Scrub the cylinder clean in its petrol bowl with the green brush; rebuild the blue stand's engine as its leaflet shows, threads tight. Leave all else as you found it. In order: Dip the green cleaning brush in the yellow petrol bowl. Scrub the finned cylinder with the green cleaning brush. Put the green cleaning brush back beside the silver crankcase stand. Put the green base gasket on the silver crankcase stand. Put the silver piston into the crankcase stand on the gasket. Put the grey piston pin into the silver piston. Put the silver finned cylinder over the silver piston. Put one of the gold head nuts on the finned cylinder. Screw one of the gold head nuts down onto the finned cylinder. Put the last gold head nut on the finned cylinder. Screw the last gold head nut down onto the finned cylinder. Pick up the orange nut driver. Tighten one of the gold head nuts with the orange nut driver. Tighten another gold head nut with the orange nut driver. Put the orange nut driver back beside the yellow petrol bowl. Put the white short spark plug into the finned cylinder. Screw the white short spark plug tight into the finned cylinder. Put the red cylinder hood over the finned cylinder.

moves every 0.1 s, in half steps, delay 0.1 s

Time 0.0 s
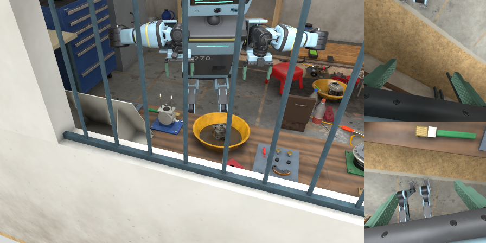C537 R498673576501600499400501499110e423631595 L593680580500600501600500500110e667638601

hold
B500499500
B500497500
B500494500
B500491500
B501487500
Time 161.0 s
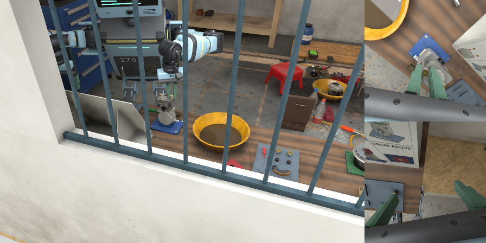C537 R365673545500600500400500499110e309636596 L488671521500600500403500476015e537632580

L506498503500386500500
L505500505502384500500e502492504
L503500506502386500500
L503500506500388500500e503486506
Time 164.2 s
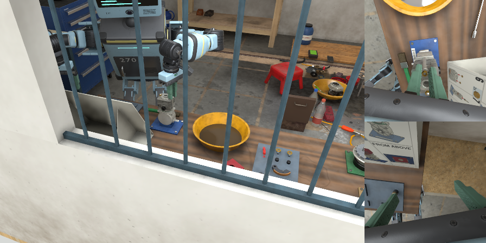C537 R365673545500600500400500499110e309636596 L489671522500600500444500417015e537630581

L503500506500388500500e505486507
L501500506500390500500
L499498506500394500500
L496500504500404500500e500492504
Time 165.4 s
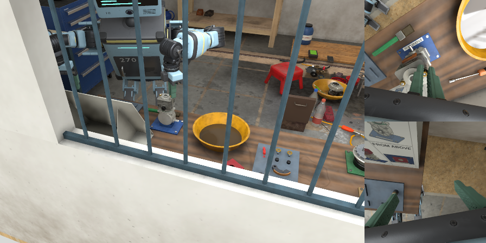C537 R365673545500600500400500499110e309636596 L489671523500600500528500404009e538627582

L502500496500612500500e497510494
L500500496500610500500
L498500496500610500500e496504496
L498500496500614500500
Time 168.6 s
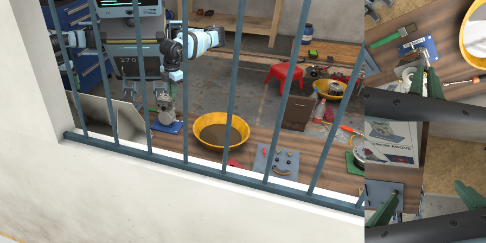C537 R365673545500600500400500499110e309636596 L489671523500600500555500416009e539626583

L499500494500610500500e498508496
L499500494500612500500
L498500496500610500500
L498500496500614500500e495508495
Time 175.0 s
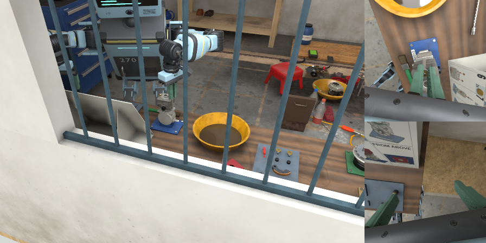C537 R365673545500600500400500499110e309636596 L489671521500600500422500437009e537630581

L496500500500584500500
L498500502500550500500
hold
hold
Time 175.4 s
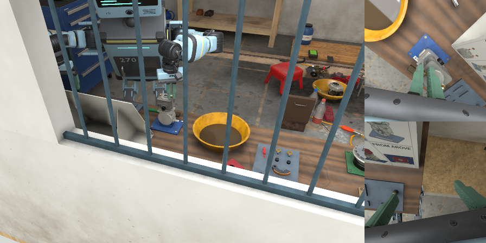C537 R365673545500600500400500499110e309636596 L488671521500600499401500483009e537632580

hold
L500500504502500500510
L500500504502500500506
hold
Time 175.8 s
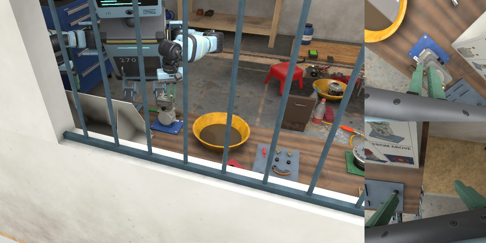C537 R365673545500600500400500499110e309636596 L488671521500600500401500484016e537632580

hold
L502500500500472500500
L504500502500426500500e502490504
L504500504500394502500
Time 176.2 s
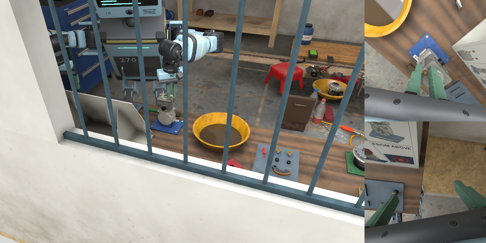C537 R365673545500600500400500499110e309636596 L489671521500600500405500468015e537632580

L504498504500384502500
L504502504502384500500e503490506
L503500506502386500500
L501498506500388500500
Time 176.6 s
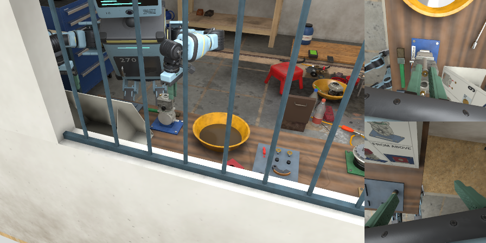C537 R365673545500600500400500499110e309636596 L489671522500600500473500404015e538629581

L501500506500388500500e505488507
L501502506500392500500
L498500504500404500500
L498500504502426500485
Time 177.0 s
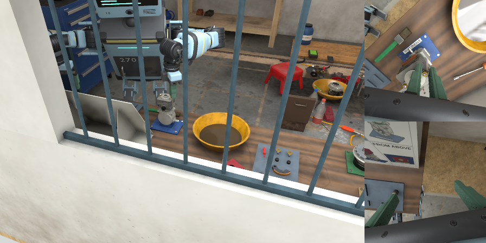C537 R365673545500600500400500499110e309636596 L490671523500600500543499410015e539627582

L498500502500464500500e500492504
L498500500500490500500
hold
L500500500500518500500
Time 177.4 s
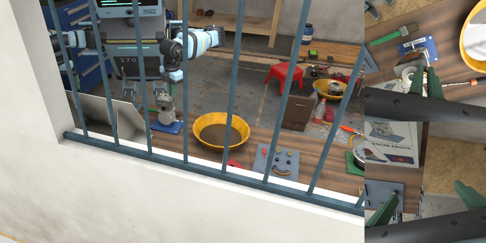C537 R365673545500600500400500499110e309636596 L489671524501600500564500423009e538626583

L502500498500562500500
L502500496500598500500e497508494
L499500494500610500500
L499500494500612500500
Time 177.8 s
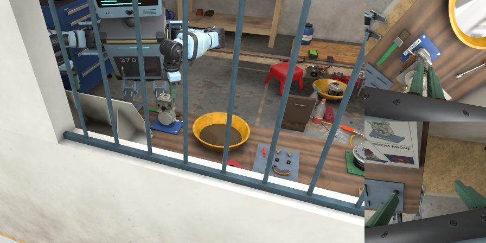C537 R365673545500600500400500499110e309636596 L490671523501600500507500400009e538628582

L498500496500612500500e498508496
L496500496500612500500
L496500496500616500500
L494500499500614500500e498510496
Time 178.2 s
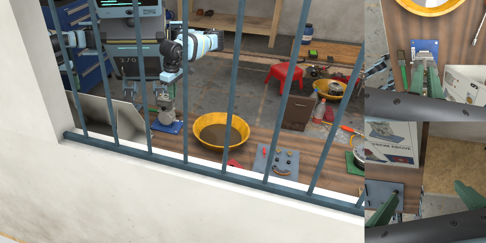C537 R365673545500600500400500499110e309636596 L489671521500600500438500422009e538630581

L494500501500602500500
L496500502500584500510
L498500502502548502506e500498502
L500500502500516502500
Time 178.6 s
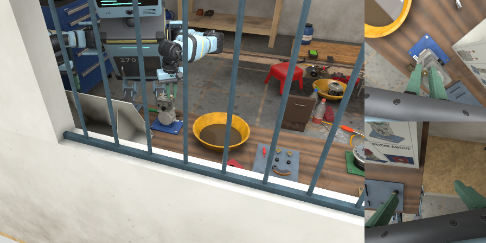C537 R365673545500600500400500499110e309636596 L488671521500600500402500480019e537632580

L500498502500502500500
L500498500500492500500
L502500500500450500500
L504500502502406500500
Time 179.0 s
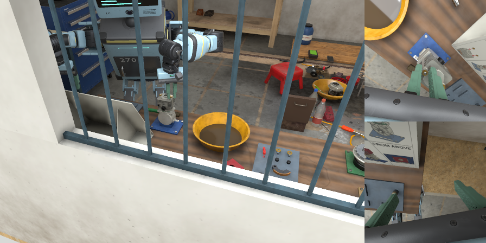C537 R365673545500600500400500499110e309636596 L488671521500600500405500468015e537631580

L506500503502386500500e505492505
L505500505500384500500
L503500506500384500500
L503500506500388500500e503486506
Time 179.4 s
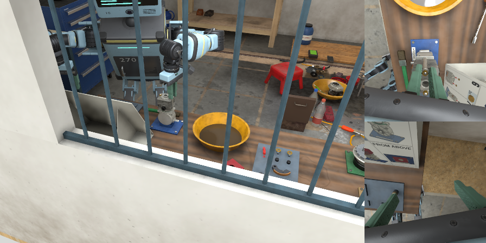C537 R365673545500600500400500499110e309636596 L489671522500600500453500412015e538630581

L501500506500388500500
L499500506500388500500
L498500504500398500500e500490504
L498500504500410500485
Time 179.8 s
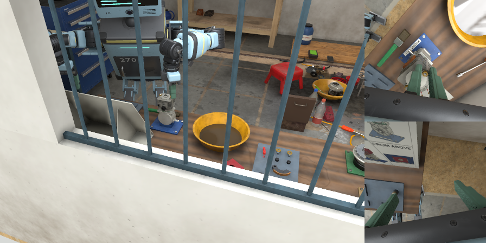C537 R365673545500600500400500499110e309636596 L490671523501600500542499409015e539627582

L498500502500444502500
L498500502502480502500
hold
L500500500500504500500
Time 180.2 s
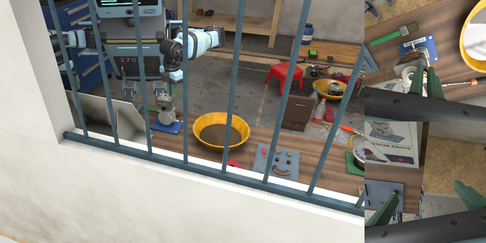C537 R365673545500600500400500499110e309636596 L489671524500600500564500423009e539627583

L500500498500538500500
L502500496500582500500e498506496
L502500496500608500500
L499500494498612500500e497510494
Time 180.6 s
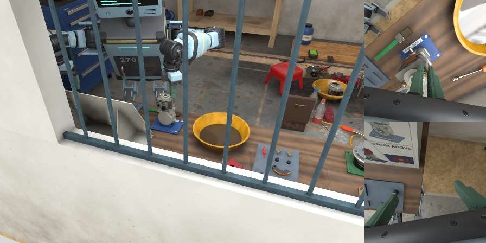C537 R365673545500600500400500499110e309636596 L490671523500600500518500402009e538628582

L500500496500612500500
L498500496500612500500e498504498
L496500496500614500500
L496500498500614500500
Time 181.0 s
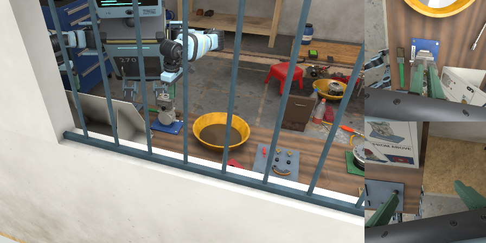C537 R365673545500600500400500499110e309636596 L489671521500600500438500422009e537630581

L496500498500610500500e498506498
L496500500500596500500
L496500502500568500510
L498500502500530500506
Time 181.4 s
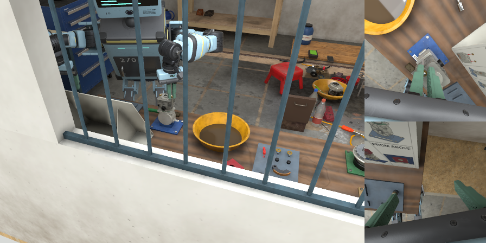C537 R365673545500600500400500499110e309636596 L488671521500600500403500476009e537631580

hold
hold
L502500502500472500500
L504500502500426500500
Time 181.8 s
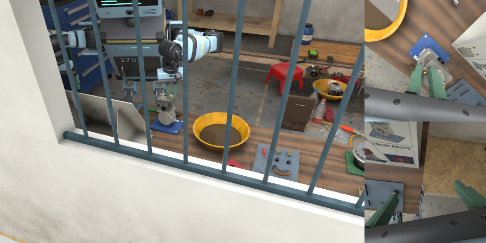C537 R365673545500600500400500499110e309636596 L488671521500600500403500476015e537632580

L506500501500394500500e505490505
L504500504500384500500
L505498505500384500500e505490505
L503500506500386502500
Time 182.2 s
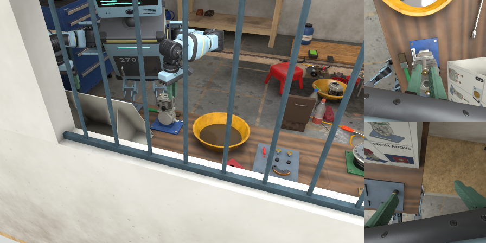C537 R365673545500600500400500499110e309636596 L489671522500600500453500412015e538630581

L501500506500386502500e505486507
L501500506502388500500
L499500506502392500500
L498500504500406500500e500490504
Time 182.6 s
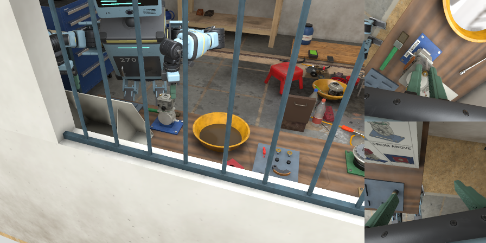C537 R365673545500600500400500499110e309636596 L489671523500600500535500406015e539628582

L498500502500428500485
L498500502500462500500
hold
hold
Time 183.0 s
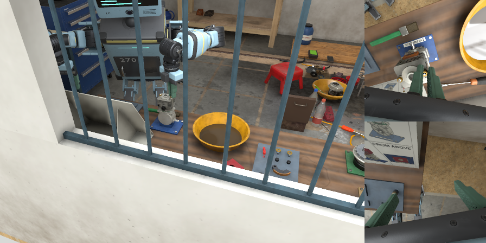C537 R365673545500600500400500499110e309636596 L489671523500600500564500423009e539627583

L500500500500518500500
L502500498500562500500
L502500496500598500500e500510496
L502500496500610500500
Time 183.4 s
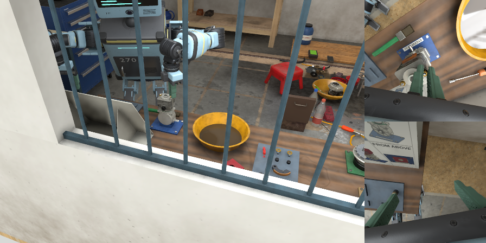C537 R365673545500600500400500499110e309636596 L490671523500600500527500404009e539628582

L500500496500610500500e498508496
L500500496500612500500
L498500496500610500500e495508495
L496500496500614500500
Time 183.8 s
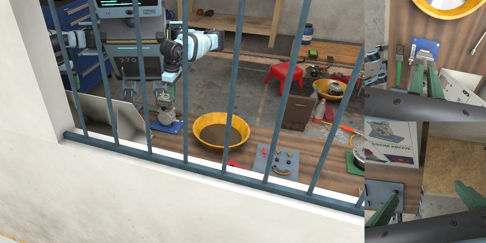C537 R365673545500600500400500499110e309636596 L489671521500600500446500416009e538630581

L496500498498614500500e498506496
L496500498500602500500
L496500500500584500500
L498500502500550500500
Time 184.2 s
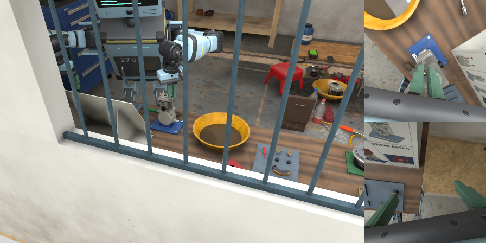C537 R365673545500600500400500499110e309636596 L488671521500600500405500469009e537631580

L500500502500518500500
hold
hold
L500500502500498500510
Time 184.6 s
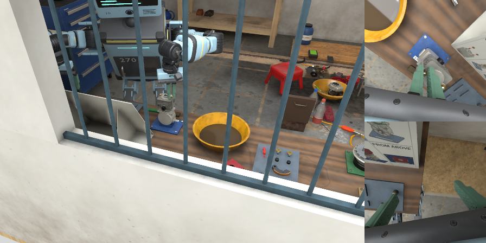C537 R365673545500600500400500499110e309636596 L488671521500600500401500484009e537632580

L500500502500498500506
hold
hold
hold
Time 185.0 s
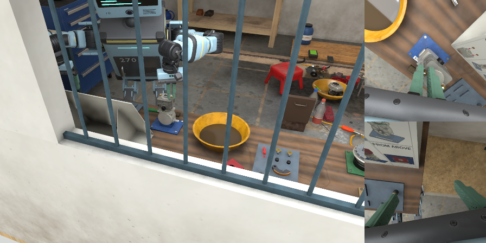C537 R365673545500600500400500499110e309636596 L488671521500600499401500484015e537632580

hold
L502500502502492500500
L504500502502450500500e502494504
L504500502500406500500
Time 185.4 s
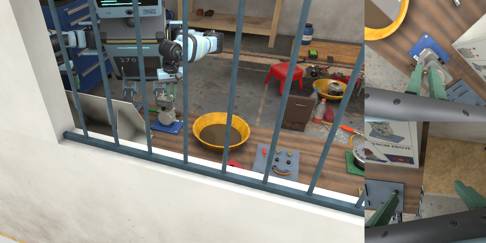C537 R365673545500600500400500499110e309636596 L489671521500600500405500468015e537632580

L504498504500386500500e505490505
L504500504500384500500
L505500505500384500500e505488505
L503500506500386500500
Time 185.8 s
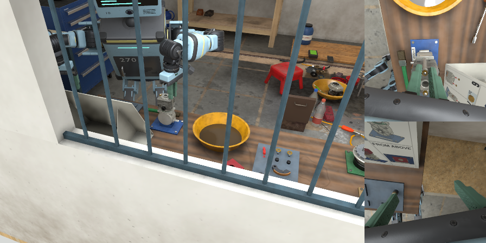C537 R365673545500600500400500499110e309636596 L489671522500600500454500411015e538630581

L501498506500390500500e503488506
L499500506500390500500
L499500506500398500500e500488504
L498500504500412502485
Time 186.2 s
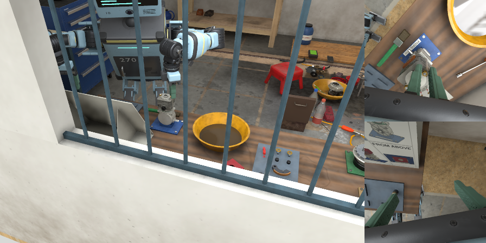C537 R365673545500600500400500499110e309636596 L490671523501600500543500410015e539627582

L498500502500444502500
L498500500502478500500
hold
L500500500500504500500
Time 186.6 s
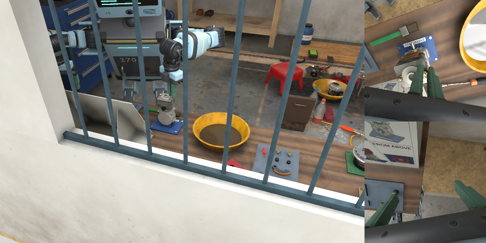C537 R365673545500600500400500499110e309636596 L489671524501600501564500423009e538627582

L500502498500538500500
L502500496500582500500e500506498
L501500494500608500500
L499500494500614500500e500510498
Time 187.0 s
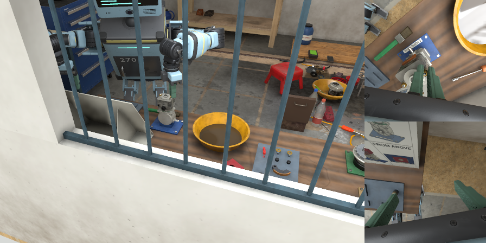C537 R365673545500600500400500499110e309636596 L490671523501600500517500401009e538628582

L498500496498610500500
L498500496498612500500e497508494
L496500496500614500500
L496500498500616500500e495506495
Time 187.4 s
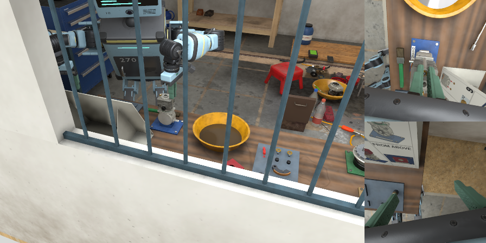C537 R365673545500600500400500499110e309636596 L489671521500600499446500416009e538630581

L494500499500608500500
L494500501502596500500
L496500502502568500510
L498500504500532500506
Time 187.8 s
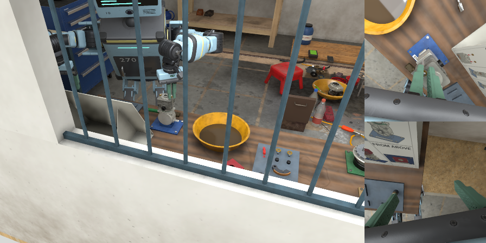C537 R365673545500600500400500499110e309636596 L488671521500600500402500480014e537632580

L500500502
hold
L502500500502472502500e498492500
L504500502500426502500
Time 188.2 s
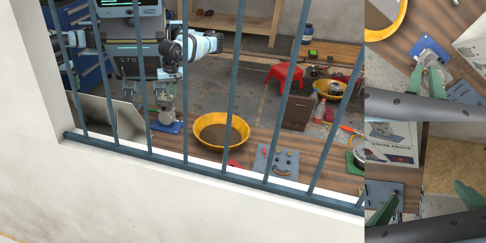C537 R365673545500600500400500499110e309636596 L488671521500600500403500476015e537632580

L504500504500394500500e505490505
L504500504500384500500
L505500505500384500500e505488505
L505500505502384500500
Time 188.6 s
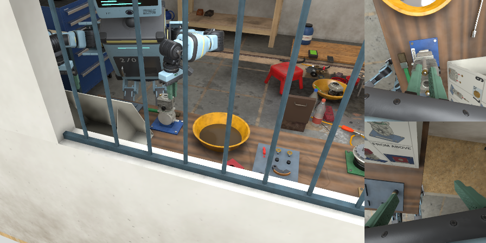C537 R365673545500600500400500499110e309636596 L489671522500600500453500412015e538630581

L501498506500388500500
L499500506500390500500e505490507
L498500504500392500500
L498500504502404500500
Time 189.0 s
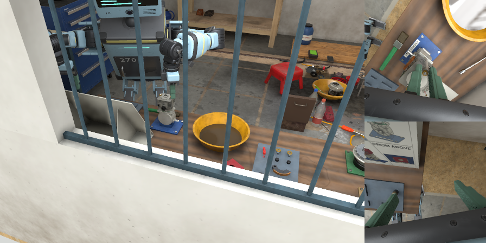C537 R365673545500600500400500499110e309636596 L490671523501600500535500406015e539628582

L498500504500426500485e500490504
L500500502500462500500
hold
hold
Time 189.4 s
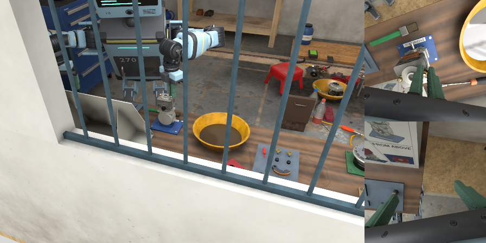C537 R365673545500600500400500499110e309636596 L489671524501600500564500423009e539627583

L500500500500518500500
L502500498500562500500
L502500496500598500500e500506498
L502500496500610500500
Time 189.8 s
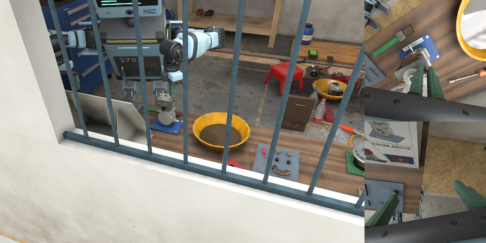C537 R365673545500600500400500499110e309636596 L490671523500600500527500404009e538628582

L500500496500610500500
L498500496500610500500e498508496
L498500496500614500500
L496500496500616500500
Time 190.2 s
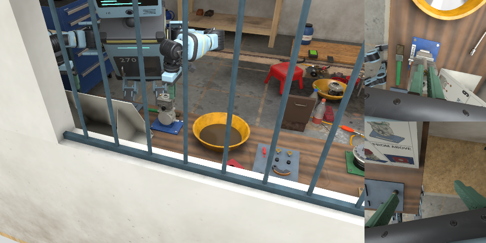C537 R365673545500600500400500499110e309636596 L489671522500600500456500410009e538629581

L496500498500614500500e495508495
L496500500500602500500
L496500500500584500510
L498498502500548500506
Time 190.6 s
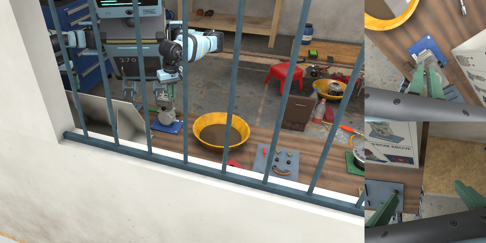C537 R365673545500600500400500499110e309636596 L488671521500600500405500470010e537631580

L500500502500508500500
L502500504502454500500e502494504
L504500502500406500500
L506500503500386500500e505488505
